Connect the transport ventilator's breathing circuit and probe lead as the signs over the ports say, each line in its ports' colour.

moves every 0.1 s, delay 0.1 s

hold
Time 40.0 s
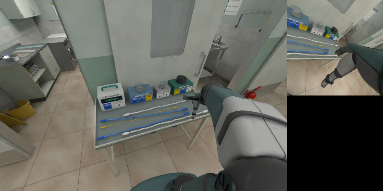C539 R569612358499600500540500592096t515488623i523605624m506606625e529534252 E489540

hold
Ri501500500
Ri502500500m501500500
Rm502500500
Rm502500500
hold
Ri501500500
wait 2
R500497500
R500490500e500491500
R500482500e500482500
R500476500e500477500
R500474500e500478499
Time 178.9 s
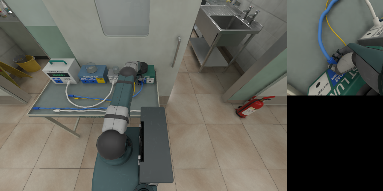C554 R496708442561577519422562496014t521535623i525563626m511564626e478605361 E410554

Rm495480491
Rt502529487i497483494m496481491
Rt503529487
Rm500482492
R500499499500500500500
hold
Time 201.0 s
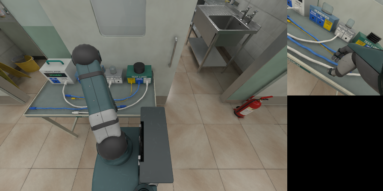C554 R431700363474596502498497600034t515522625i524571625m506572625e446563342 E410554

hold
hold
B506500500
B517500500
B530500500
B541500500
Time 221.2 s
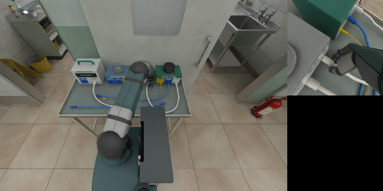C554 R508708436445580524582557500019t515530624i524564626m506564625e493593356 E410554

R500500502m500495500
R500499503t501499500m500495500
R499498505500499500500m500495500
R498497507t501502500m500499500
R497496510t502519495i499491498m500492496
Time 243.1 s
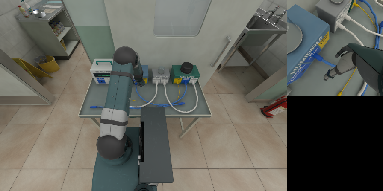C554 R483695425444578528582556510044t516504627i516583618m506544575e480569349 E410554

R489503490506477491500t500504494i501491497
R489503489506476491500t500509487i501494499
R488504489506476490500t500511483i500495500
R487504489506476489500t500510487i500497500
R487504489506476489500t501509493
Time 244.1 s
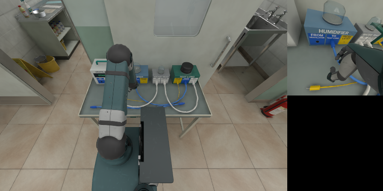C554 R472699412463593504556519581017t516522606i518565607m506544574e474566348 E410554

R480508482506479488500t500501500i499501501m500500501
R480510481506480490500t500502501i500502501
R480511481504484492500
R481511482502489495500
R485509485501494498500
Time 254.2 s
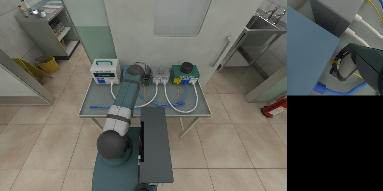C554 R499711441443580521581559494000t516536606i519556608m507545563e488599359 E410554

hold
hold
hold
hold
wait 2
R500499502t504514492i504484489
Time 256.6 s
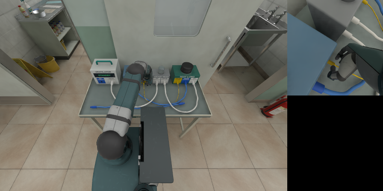C554 R500709440444580522581559494014t517526607i517568607m507543569e489597358 E410554

R508477480m500501503
R504480477500501500500
R502484478499501500500
R501489483
R500492489
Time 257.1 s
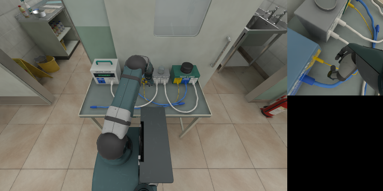C554 R504698430444580524580559491013t517527607i517567607m507544574e490582354 E410554

R500496495500500500500
hold
hold
hold
Rt500499501i500501502m500500501
Rt501494509i500509511m499501512
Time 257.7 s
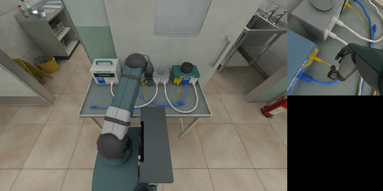C554 R504697428444580524580559491013t517527607i517567607m507544574e491579352 E410554

Rt500480517i500523518m498509532
Rt499469516i504533514m499538547
Rt500468507m501559537
Rt498481500i506512500m502547518
Rt498491498i504505499m502529502
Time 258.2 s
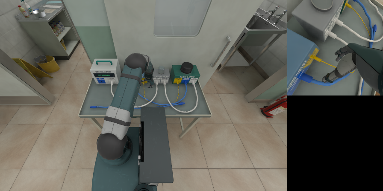C554 R504697428444580524580559491086t517494624i520602625m505587625e491579352 E410554

Rm500512500
Ri501503499
Rt500499500
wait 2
R494500495501497499500t500512501i500488501m500488499
R487500491503493498500t500513501
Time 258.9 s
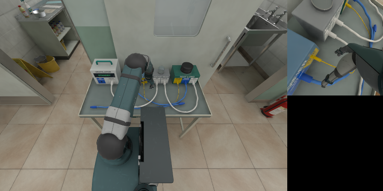C554 R504697428444580524580559491096t515487623i524606624m506606626e491579352 E410554

R479500486504489497500t500512501i500487500m500489500
R472501481505485496500t500509501i500489500m500488501
R465501477507480495500t500504499i500488500m500488500
R460501473508477494500t500503498i500488500m500488500
R456501471508476494500t500507499i500488500m500488500
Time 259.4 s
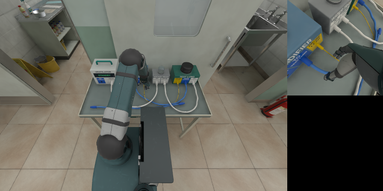C554 R492698419444581518583554514067t515504625i524586626m506587626e485571349 E410554

R455501471508475493500t500510500i500489500m500488500
R455501471508474493500t500511500i500495500m500495500
R455501472509475493500t500511500i500497500m500495500
R456501472509475493500t500499500m500499500
R456501472509475492500t500503499i500496499m500495499
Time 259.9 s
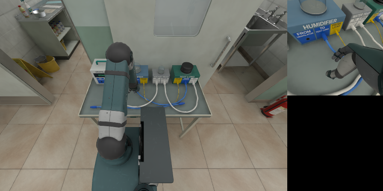C554 R472698406449586507574540553044t515514625i524573625m506574625e474563346 E410554

R456500472509475492500t500504500i500499500m500499500
R456501473509475492500
R457501473509475492500t500501500
R457501473509476493500t500507499i500497499m500497499
R459501474509476493500t500502500i500501500m501500500
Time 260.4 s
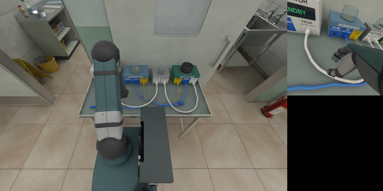C554 R450699390461592501543517589036t516520624i524571625m506571625e462560344 E410554

R461502475509478493500i500501500
R467501479508481495500m500502500
R473501483506485496500
R480500487504489497500
R486500491503492498500
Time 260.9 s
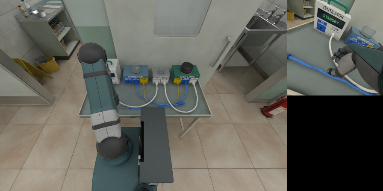C554 R434699379471596502511501599034t515522624i524571625m506571625e450562343 E410554

R492500495
hold
hold
hold
B501500500
B509500500
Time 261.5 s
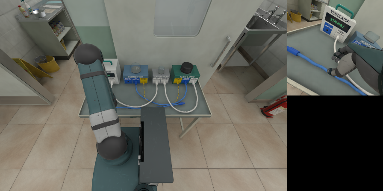C554 R429700376473596503502497600034t515522624i524571625m506571625e447562342 E410554

B523500500
B539500500
B551500500
B558500501
B557500501
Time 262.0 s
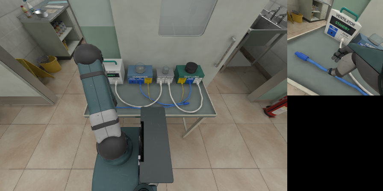C554 R429699376473596503502497600034t515522624i524571625m506571625e447562342 E410554

B551500500
B540500500
B525500500
hold
hold
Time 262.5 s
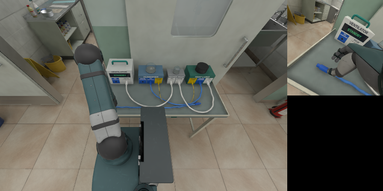C554 R430700376473596503502497600034t515522624i524571625m506571625e448562342 E410554

hold
hold
hold
hold
hold
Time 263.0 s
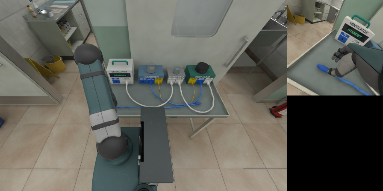C554 R429700376473596503502497600034t515522624i524571625m506571625e448562342 E410554

hold
hold
hold
hold
R497507500500499500500
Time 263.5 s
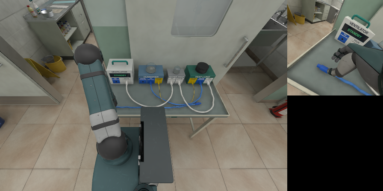C554 R429699376473596503502497600034t515522624i524571625m506571625e447562342 E410554

R494515501
R493523501500498500500
R494527501
R497526500
R499523500
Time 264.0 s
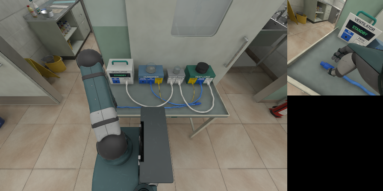C554 R427709377473596502500497600034t515522624i524571625m506571625e444571347 E410554

R500516500
R500511500t500505500i500496500m500496500
hold
R500502500t500505500i500496500m500496500
R499502499500499500500t500504500i500495500m500496500
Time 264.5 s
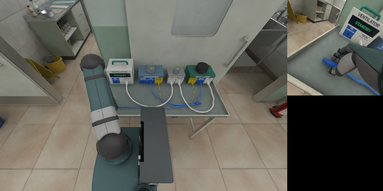C554 R426715377473596503500497600027t516526624i524568625m506569625e443578351 E410554

Rt500504500m500496501
Rt500504500i500495500
R499502499t500504500i500495500m500496501
R499502498499500500500t500499500i500500499m500496500
Ri500501500m500495500
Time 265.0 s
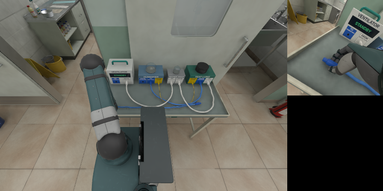C554 R426715377473596503499496600019t515530625i524563626m506565625e443579351 E410554

Rm500495500
Rt500507499i500498500m500499500
Rt501519494i499492497m499495497
Rt503530489i498487495m499490495
R499502499t503530487i498486495m499486494
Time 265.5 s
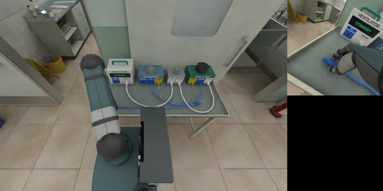C554 R426715377473596503499497600017t515531624i524563625m506563624e443579351 E410554

hold
Rt503528488i498485495
hold
Ri497485495
R499501499
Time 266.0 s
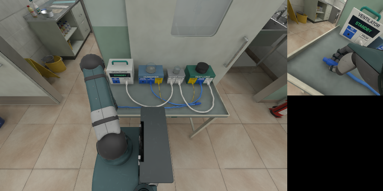C554 R426715377473596503499497600015t515533624i525563625m507563624e443579351 E410554

R499497499
R499490499
R500480501499501501500t503525490i498486495m499487494
R501472503498503502500t502519494i499489497m499490496
R501470508496507504500
